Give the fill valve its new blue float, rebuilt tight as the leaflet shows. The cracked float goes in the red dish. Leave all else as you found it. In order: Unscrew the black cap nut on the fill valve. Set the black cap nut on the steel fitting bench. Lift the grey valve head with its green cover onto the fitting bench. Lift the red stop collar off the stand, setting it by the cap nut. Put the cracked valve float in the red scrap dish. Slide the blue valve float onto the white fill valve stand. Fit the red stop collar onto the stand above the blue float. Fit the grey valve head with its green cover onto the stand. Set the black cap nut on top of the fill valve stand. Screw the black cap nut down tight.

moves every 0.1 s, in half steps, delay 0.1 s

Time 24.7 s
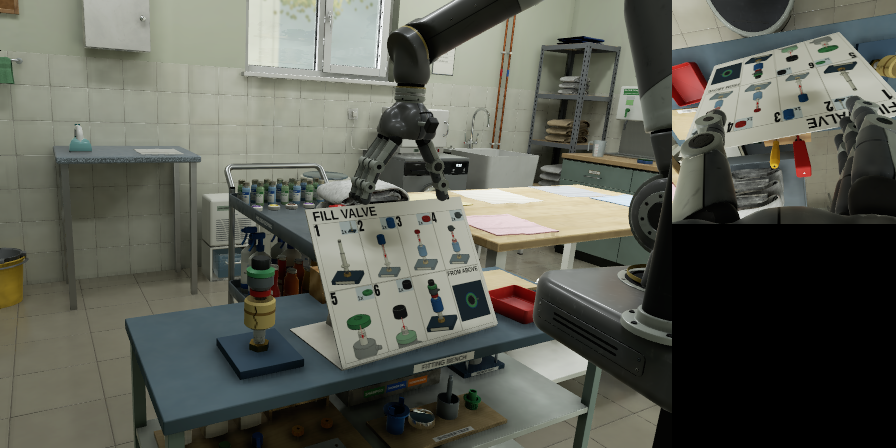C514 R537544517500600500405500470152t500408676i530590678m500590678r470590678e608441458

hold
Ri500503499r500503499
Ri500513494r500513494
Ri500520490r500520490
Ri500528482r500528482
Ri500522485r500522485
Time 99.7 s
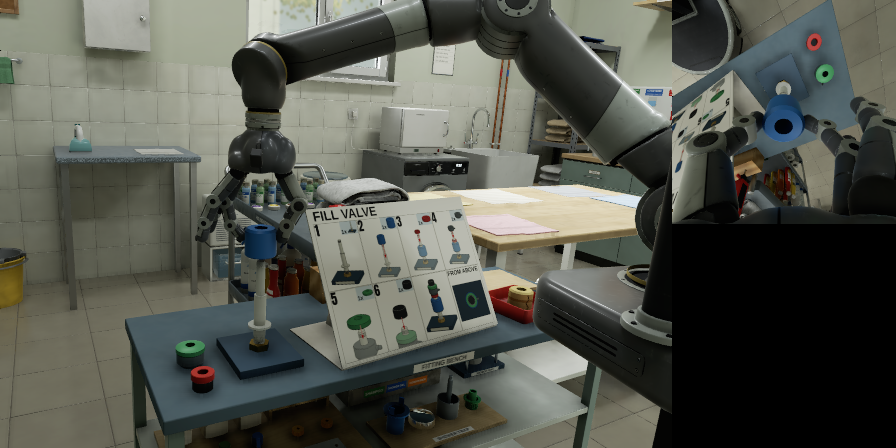C514 R471559478500600500400500503049t500462676i530595676m500535678r470598675e567466471

hold
R502500499
R502504499
R503508501
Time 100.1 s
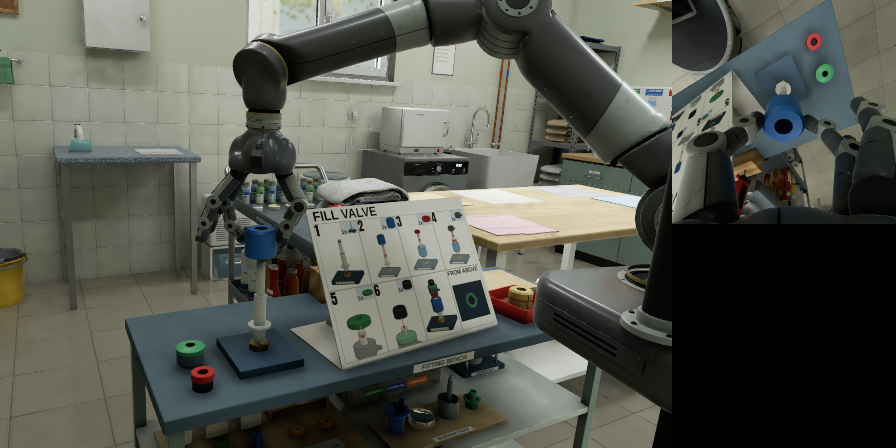C514 R471559478499600500400499503049t500462676i530595676m500535678r470598675e567466471

R501510502
R500510500501500497500
R500510500
R500510500
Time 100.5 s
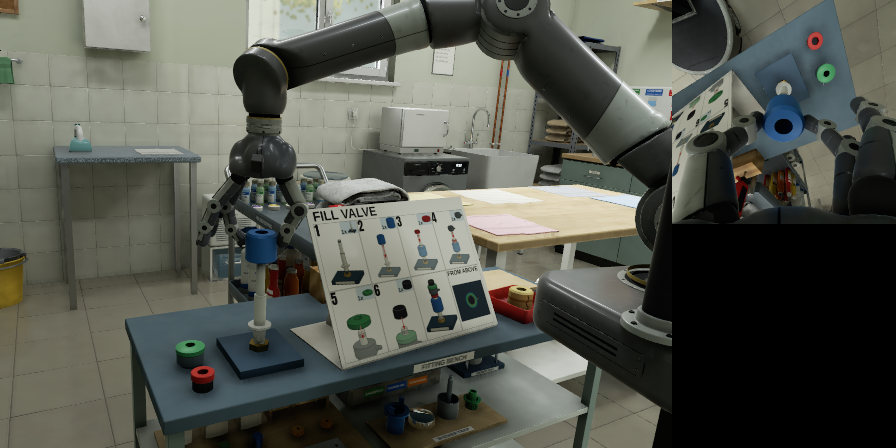C514 R471561478501600500400500503049t500462676i530595676m500535678r470598675e566467471

R503508501
R502506499
R500504500
R500502500
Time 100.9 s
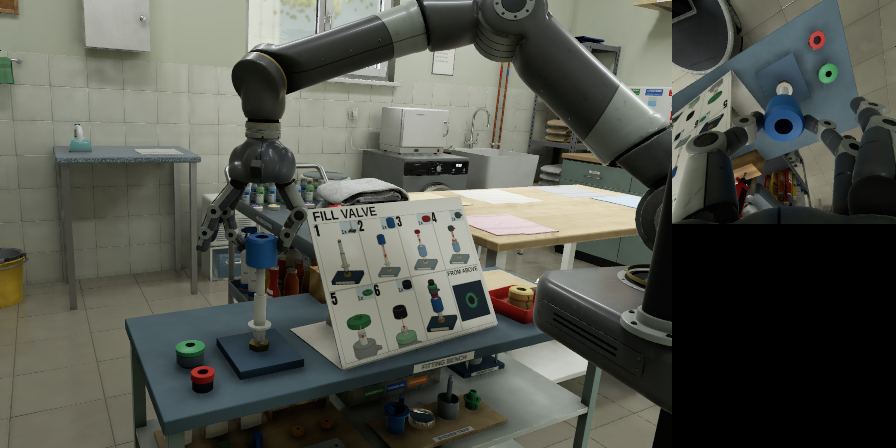C514 R471563478501600500400501503049t500462676i530595676m500535678r470598675e566468471

hold
hold
R502516499
R500534500
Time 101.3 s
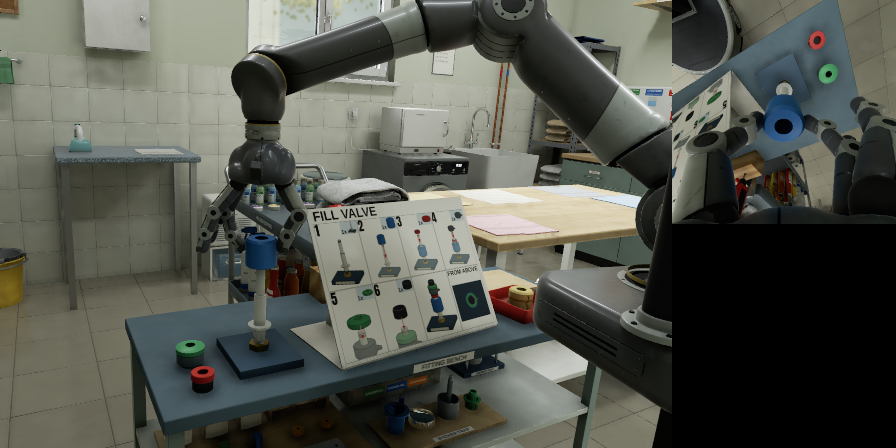C514 R472564478501600500400500503049t500462676i530595676m500535678r470598675e566468472

R500548500
R500550500499500503500
R500552500
R503552501
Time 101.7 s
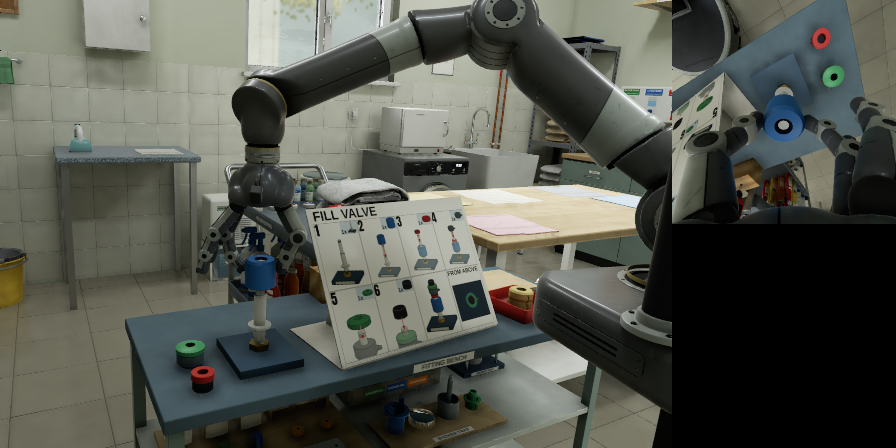C514 R471575478500600500400500503049t500462676i530595676m500535678r470598675e564471474

R500552500
R500550500
R500544500
R502538499
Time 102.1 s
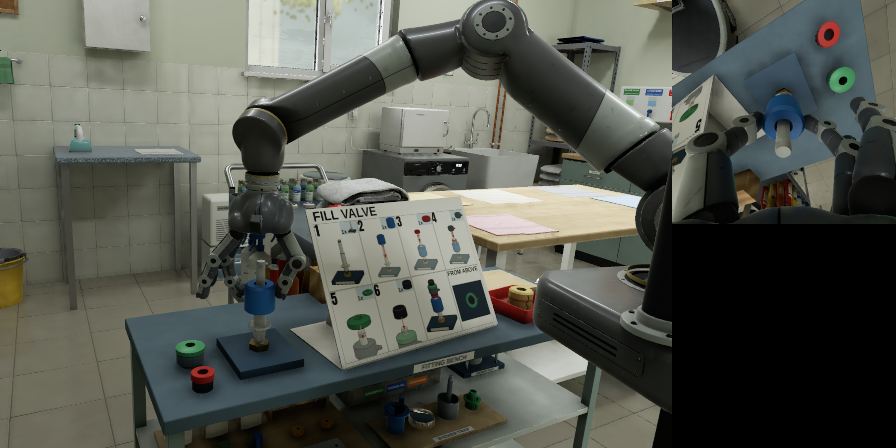C514 R471585478500600500400500503049t500462676i530595676m500535678r470598675e562474475

R500526500e495514510
R500518500
R501508502
hold
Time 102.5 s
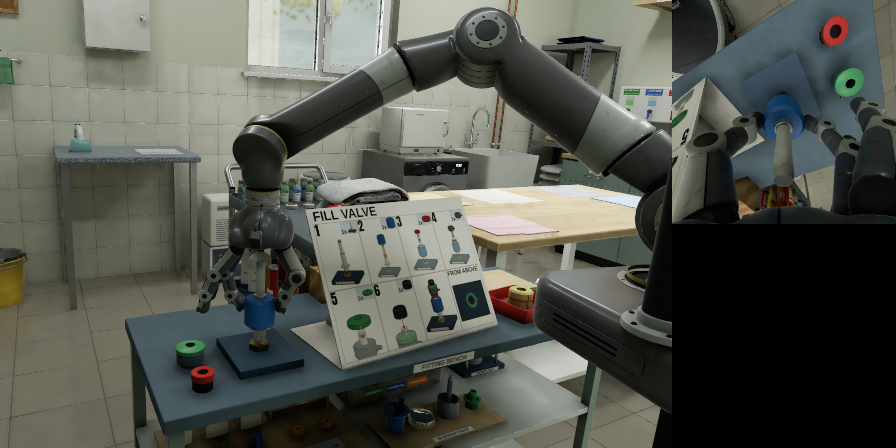C514 R471591478500600500400500503049t500462676i530595676m500535678r470598675e560478477

hold
hold
R500500500500498500500t500508498m500488497r500499500
Rt500503499m500496499
Rt500499500m500501500r500501500
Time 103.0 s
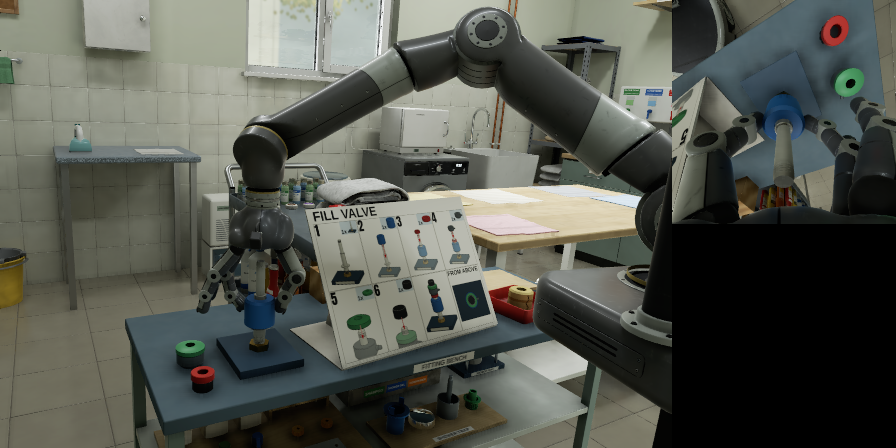C514 R471591478500600500400500502049t500462676i530595676m500535678r470597675e560478477

Rt500498500m500502500r500501500
Rt500496500m500503500
Rt500495500m500504500
Rt500493500i500513493m500507500r500512492
Rt500495500i500517491m500505500r500519488
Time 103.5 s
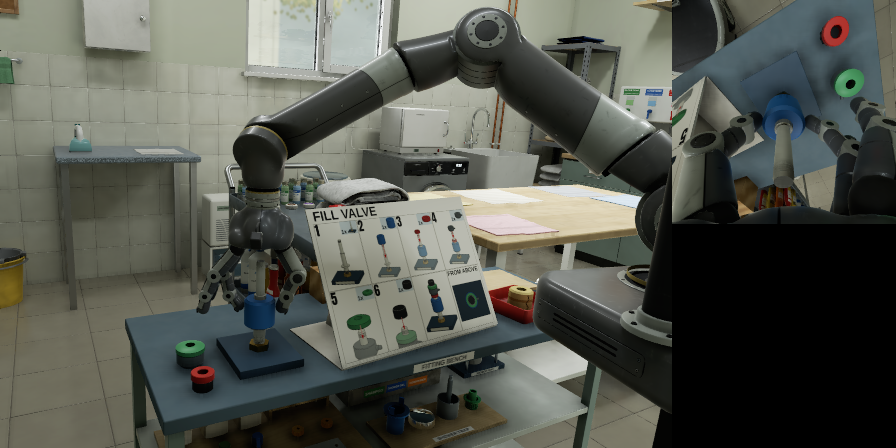C514 R471591478500600500400500502057t500458676i530595675m500539678r470599675e560478477

Rt500497500i500522487r500520487
R502490499r500515489
R502476499i500511492r500508493
R500452500i500508494r500505496
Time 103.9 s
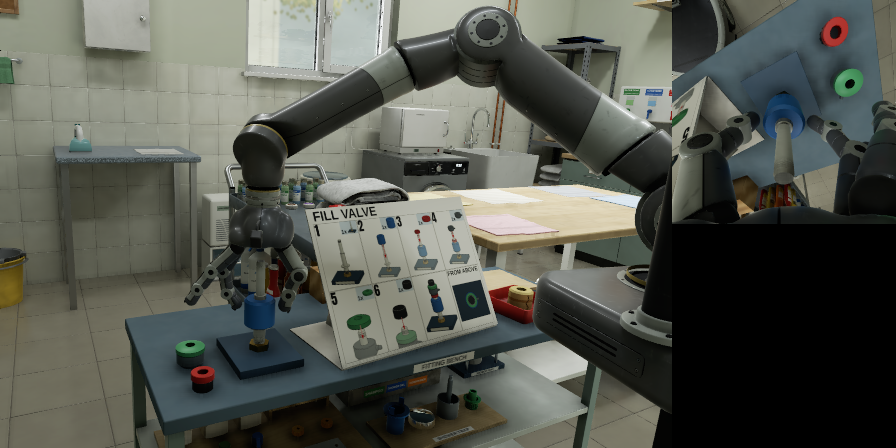C514 R471590478500600500400500502065t500455676i530617663m500543678r470620661e560477477

R500432500i500506495
R500414500
R502406499t500501500m500499500
R499414496t500505500i500501499m500495500r500503497
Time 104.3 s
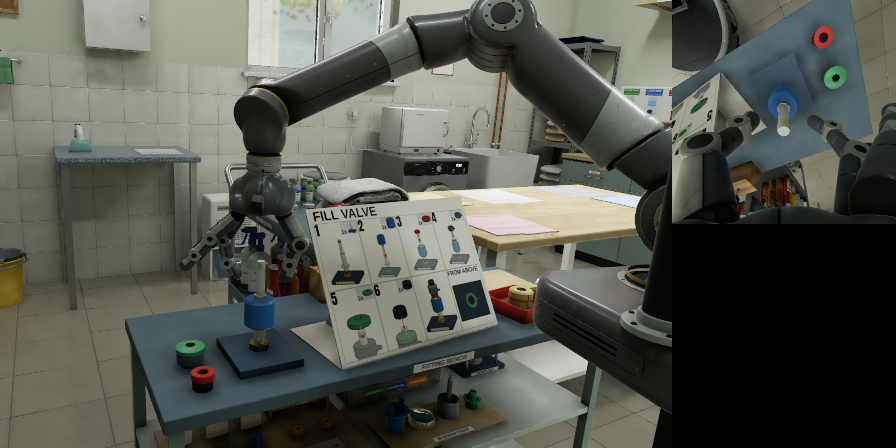C514 R472571478499600500400499502065t500455676i530624657m500543678r470622659e565469473

R493432492
R484462476t500505500m500495500
R474490458501498497500t500501500m500498500
R463520442t500504500i500498502m500493499r500501499
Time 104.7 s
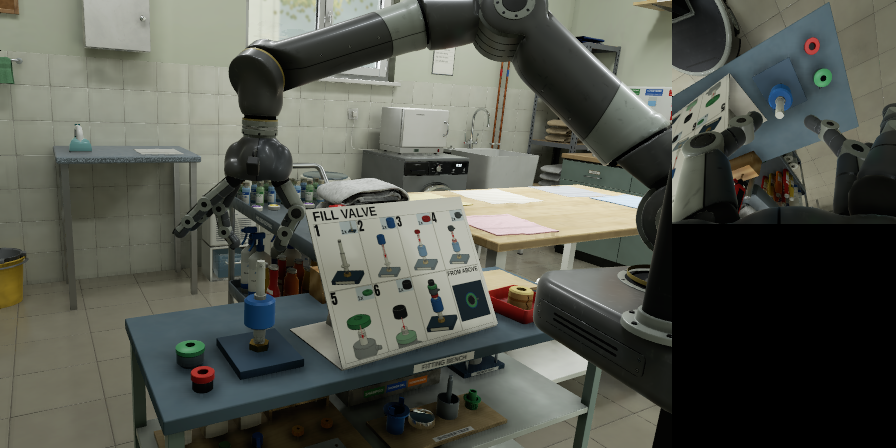C514 R468561472500600500400500502055t500459676i530624657m500538678r470621660e564468469

R456540432500498500500t500501500i500501500m500499500r500503497
R456556432t500504499i500499501m500494499r500502498
R457566436501498502500t500501500i500501499m500502500r500505496
R463576442
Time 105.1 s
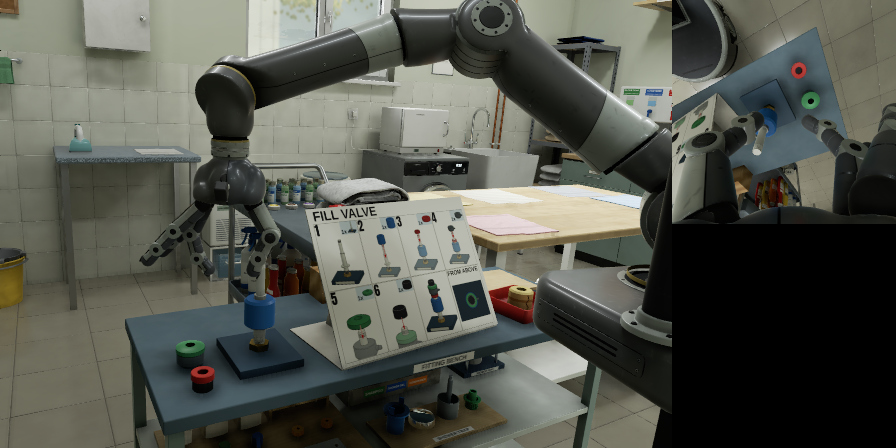C514 R458573458500600500400500500049t500461675i530624658m500534678r470621661e553477463

R470584453500498500500e459552490
R477588465
R485590478
R491576486
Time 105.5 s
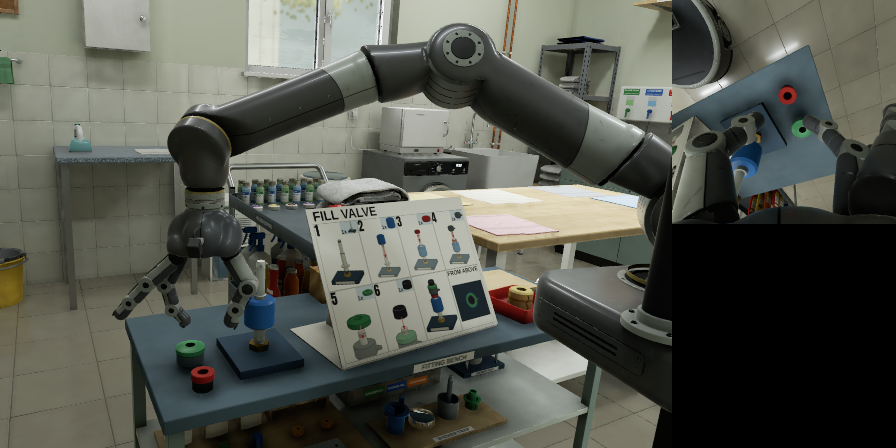C514 R453592449501600500400501500052t500461676i530625657m500536678r470625657e544489461

R496556495
R500532500
hold
hold
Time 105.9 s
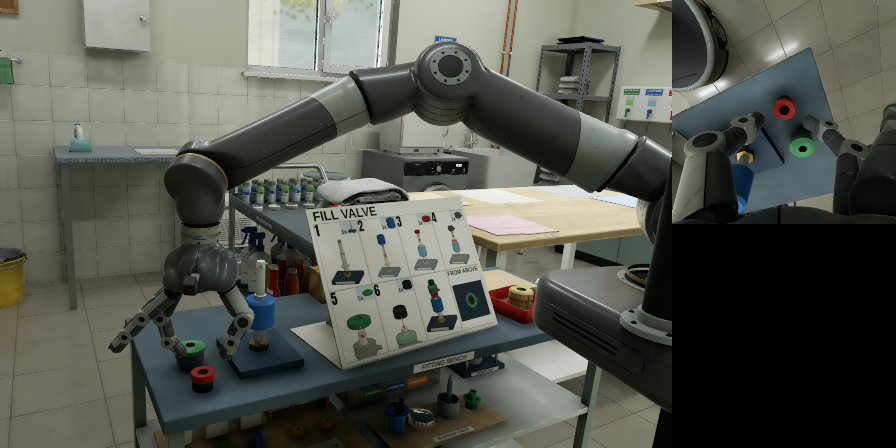C514 R452600449501600500400501499052t500461676i530625657m500536678r470625657e542493461

R500498500
hold
R500504500
R500518500
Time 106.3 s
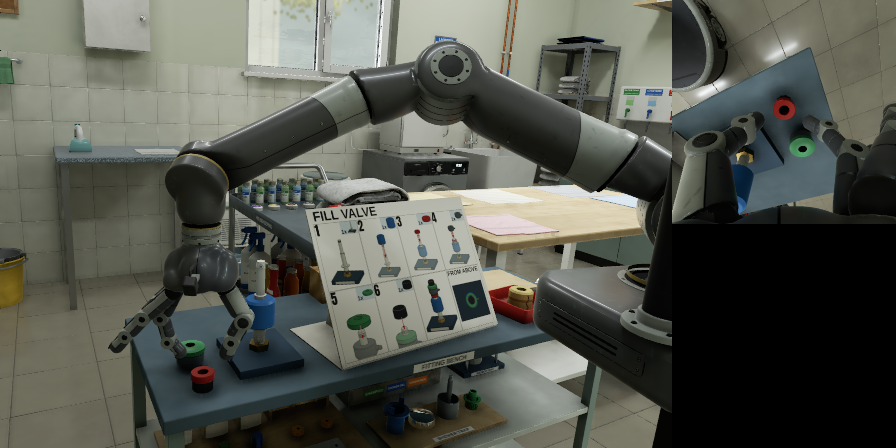C514 R452601449500600500400500499052t500461676i530625657m500536678r470625656e542493461

R500534500
R498538501
R500534500499498503500t500505500m500496500
R501526502
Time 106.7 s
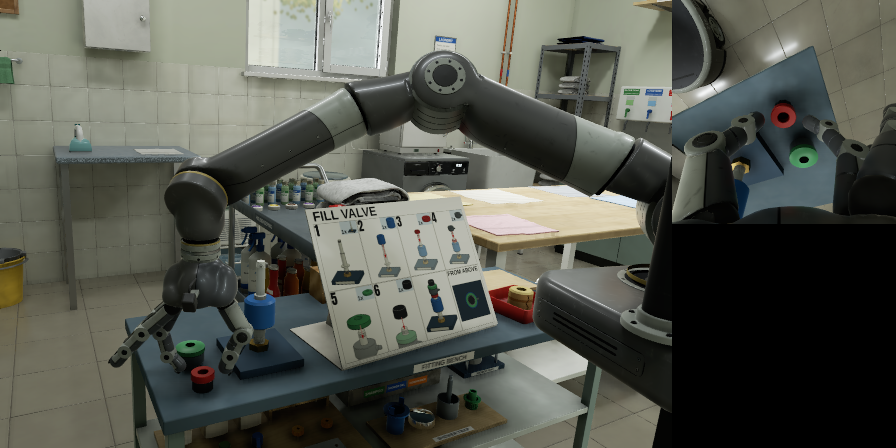C514 R452608448500600500400500499051t500462676i530625657m500536678r470625656e541497461

R501516502t500505500m500496500
R500508500t500505500m500496500
Rt500505500m500496500
Rt500505500m500496500
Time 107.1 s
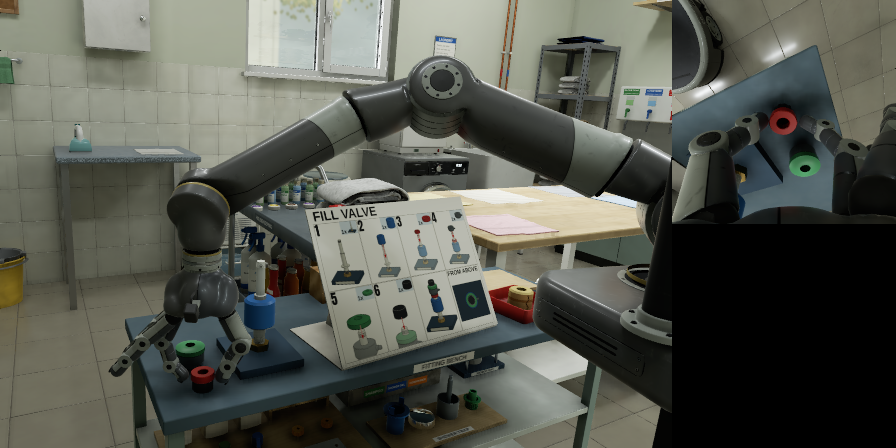C514 R452611449500600500400500499039t500468676i530625657m500531678r470625656e540498462

Rt500505500m500496500
Rt500505500m500496500
Rt500501500m500498500r500499501
Rt500504499i500496504m500492498r500496504
Rt500508497i500493506m500486496r500493506
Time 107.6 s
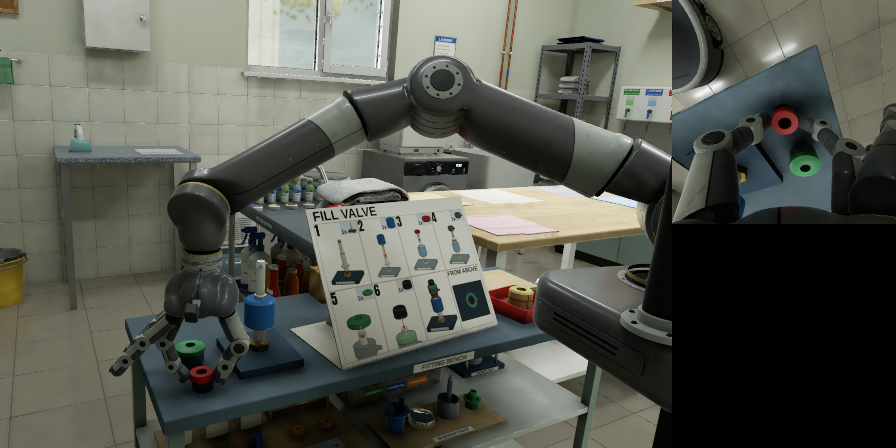C514 R452611449499600500400499499035t500471676i530624657m500529678r470624657e540498462

Rt500509497i500493506m500485496r500493506
Rt500510497i500492506m500485496r500492506
R500496500i500492506r500492506
R500482500i500492506r500492506
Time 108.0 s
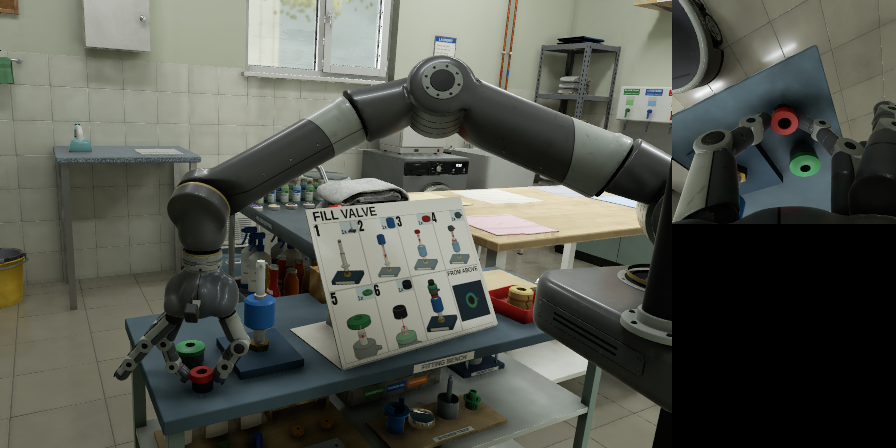C514 R452610449500600500400499499032t500472676i530615665m500527678r470615665e540498462

R502464499i500492505r500492505
R503440501i500492505r500492505
R504420505i500492505r500492505
R507408510i500492505r500492505e524456503
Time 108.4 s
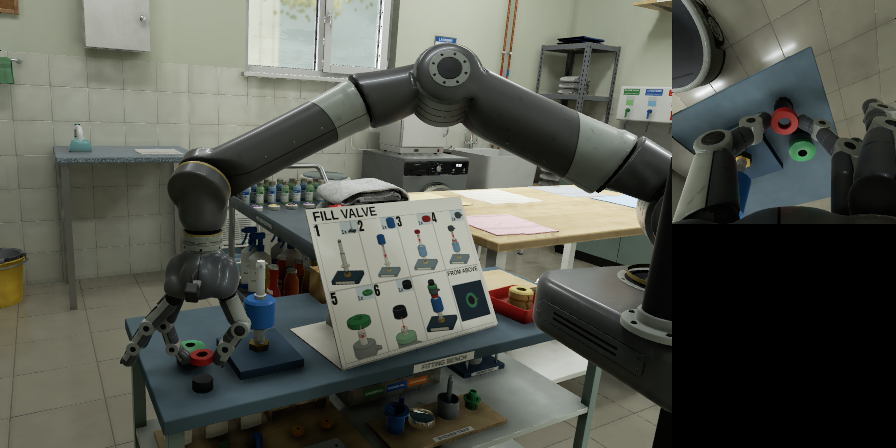C514 R452598449499600500400499499032t500472676i530605671m500527678r470605671e544491461

R511402515499502498500e529454506
R519402526e532452507
R523406535e537450509
R533418551501502497500e540454515
